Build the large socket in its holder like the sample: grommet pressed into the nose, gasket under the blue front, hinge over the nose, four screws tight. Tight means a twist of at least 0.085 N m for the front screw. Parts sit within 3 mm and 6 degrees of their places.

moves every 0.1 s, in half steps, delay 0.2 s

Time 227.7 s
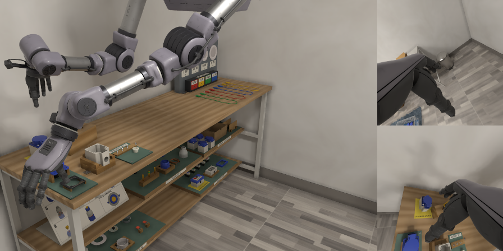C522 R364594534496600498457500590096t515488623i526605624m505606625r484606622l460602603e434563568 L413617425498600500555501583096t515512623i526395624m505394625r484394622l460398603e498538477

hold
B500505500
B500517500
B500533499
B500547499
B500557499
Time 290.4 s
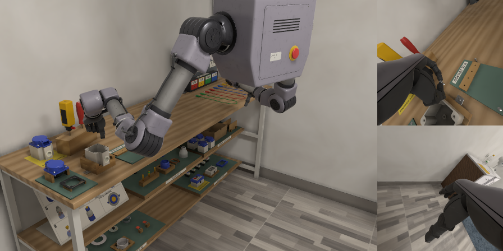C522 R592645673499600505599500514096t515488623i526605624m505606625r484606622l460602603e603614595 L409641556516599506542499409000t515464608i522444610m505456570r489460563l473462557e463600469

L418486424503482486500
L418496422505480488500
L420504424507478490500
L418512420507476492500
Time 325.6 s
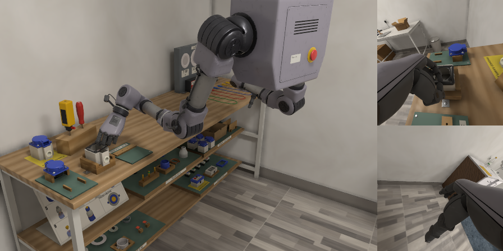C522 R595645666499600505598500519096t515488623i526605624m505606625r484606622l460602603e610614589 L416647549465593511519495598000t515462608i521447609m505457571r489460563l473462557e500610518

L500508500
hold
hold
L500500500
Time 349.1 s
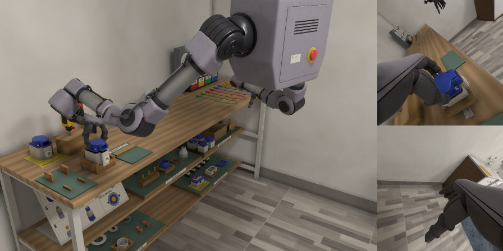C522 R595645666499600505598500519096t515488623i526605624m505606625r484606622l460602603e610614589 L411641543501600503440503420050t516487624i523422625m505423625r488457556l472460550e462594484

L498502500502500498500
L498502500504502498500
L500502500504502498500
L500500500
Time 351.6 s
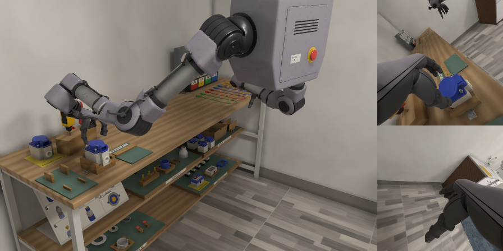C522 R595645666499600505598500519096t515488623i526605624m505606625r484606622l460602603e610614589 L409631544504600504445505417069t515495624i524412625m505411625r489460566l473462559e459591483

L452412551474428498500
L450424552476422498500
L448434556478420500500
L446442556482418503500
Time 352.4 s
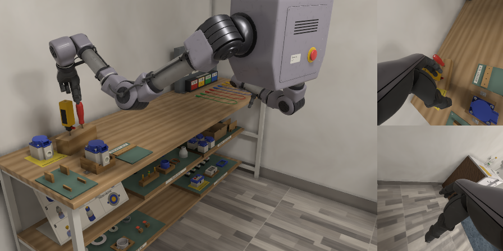C522 R595645666499600505598500519096t515488623i526605624m505606625r484606622l460602603e610614589 L389601564514598486546481413069t515495624i524412625m505411625r489460566l473462559e456580513

L446502554505426518500
L452516547508436521500
L459524539508448521500
L470526530509460517500
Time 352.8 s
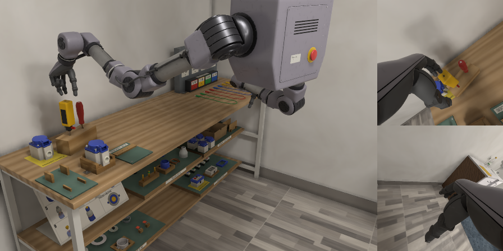C522 R595645666499600505598500519096t515488623i526605624m505606625r484606622l460602603e610614589 L377600575508600495585491448069t515495624i524412625m505411625r489460566l473462559e460576526

L483520519505476512500
L491514509
L498506502500498502500
hold
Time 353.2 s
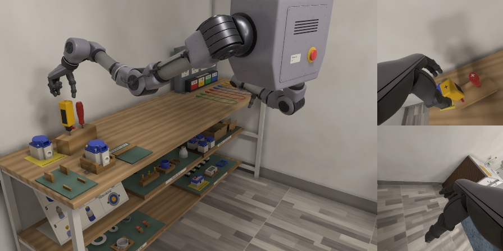C522 R595645666499600505598500519096t515488623i526605624m505606625r484606622l460602603e610614589 L373604580500600500594500466069t515495624i524412625m505411625r489460566l473462559e462576530

hold
Li500499500
Lt500504500i500495500m500498500r500501505l500501502
Lt500510500i501489500m500492500r500498527l501503515
Lt500515499i501486499m500486500r498471551l499490539
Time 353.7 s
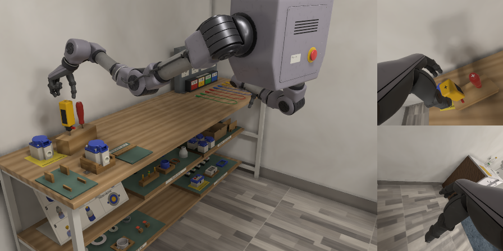C522 R595645666499600505598500519096t515488623i526605624m505606625r484606622l460602603e610614589 L373604580500600500594500466070t515496624i524410625m505411625r489461567l473462559e462576530

Lt500513499i501491500m500485500r496443549l492457546
Li501494499r495442528l487437528
Lr497465507l490451507
Lt500501500r498483498l494473494
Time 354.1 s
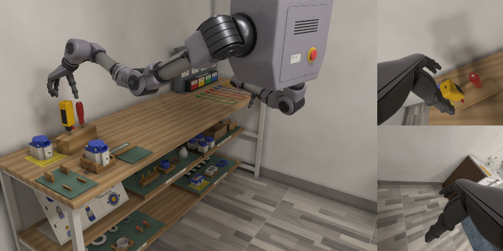C522 R595645666499600505598500519096t515488623i526605624m505606625r484606622l460602603e610614589 L373604580500600500594500466096t515511623i526396625m505395626r486412624l466426610e462576530

Li500499500r499491498
Ll499495497
hold
hold
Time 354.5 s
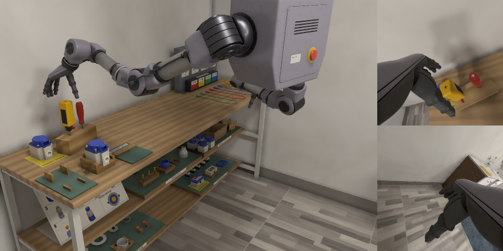C522 R595645666499600505598500519096t515488623i526605624m505606625r484606622l460602603e610614589 L373604580500600500594500466096t515512623i526394624m505394625r484395622l461399604e462576530

L500520500t500495501i500501500m500501500r500501500
L498542500500502500500t500491501i500504501m500504500r500504500l501502502
L500558500t500489501i499507501m500507500r501508500l501505503
L500558500t500489501i499509501m500510500r501510500l502508504
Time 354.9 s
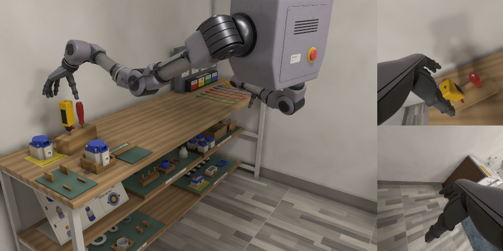C522 R595645666499600505598500519096t515488623i526605624m505606625r484606622l460602603e610614589 L373608580500600500594500465096t515507624i526396625m505395625r484396622l460398603e463577530

L500558502t500489500i499510500m500511500r501510500
L500558502t500495500i499510500m500511500r501510500l501505502
L500552500t500496500i499509500m500510500r500505500l501506502
L500542500t500497500i500504500m500505500r500505500l502508502
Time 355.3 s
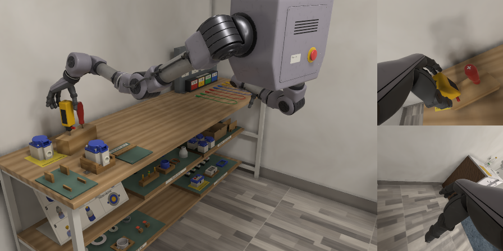C522 R595645666499600505598500519096t515488623i526605624m505606625r484606622l460602603e610614589 L372620580500600500594500465071t515495624i525409626m505408625r485408622l462406607e464579529

L500526500i500499500m500499500r500504500
Lt500487500i500504500m500501500
Lt499500500i500501500r500501500
Lt500495500i500503500m500503500r500501500
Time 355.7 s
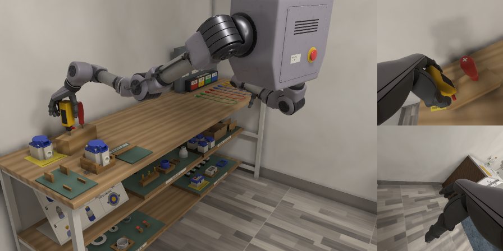C522 R595645666499600505598500519096t515488623i526605624m505606625r484606622l460602603e610614589 L372626580500600500594500465063t515490625i524413626m505412625r486414622l464414609e464580529

Lt500501500r500502500l501503500
Lt500497500i500504500m500504500r500505500l501506500
Lt500497500i500504500m500505500l501506500
Lt500496500i500504500m500505500r500505500l501506500
Li500505500m500505500r500505500l501506500
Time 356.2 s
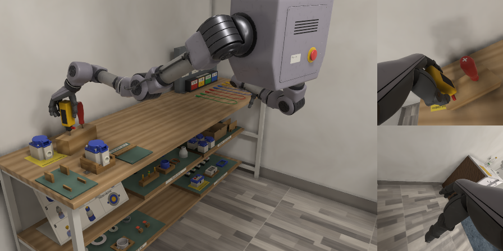C522 R595645666499600505598500519096t515488623i526605624m505606625r484606622l460602603e610614589 L372626580500600500594500465055t515486625i524417626m505416625r486417622l465419609e464580529

Lt500497500i500505500m500505500r500505500l501506500
Lt500497500i500505500m500505500r500505500l501506500
Lt500496500i499506500m500505500r500505500l501505500
Lt500496500i499506500m500505500r500505500l501505500
